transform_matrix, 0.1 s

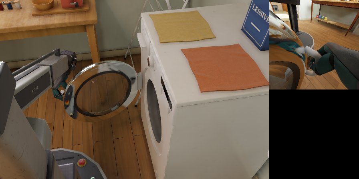R 483 -113 457, -46 -21 -86, -42 91 0, 0, tips 17 42 121, 21 54 120, 4 60 122, -12 56 117, -24 49 105. Camera -432 -366 1414, 69 -11 -72, -17 -99 -2
matrix: -0.779 -0.421 -0.465 0.483 -0.364 0.907 -0.212 -0.113 0.511 0.004 -0.860 0.457; gripper: 0.000; thumb: 0.017 0.042 0.121; index: 0.021 0.054 0.120; middle: 0.004 0.060 0.122; ring: -0.012 0.056 0.117; little: -0.024 0.049 0.105

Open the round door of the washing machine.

matrix: -0.778 -0.424 -0.463 0.484 -0.364 0.905 -0.218 -0.111 0.512 -0.001 -0.859 0.459; gripper: 0.001; thumb: 0.017 0.043 0.121; index: 0.021 0.056 0.120; little: -0.024 0.050 0.105
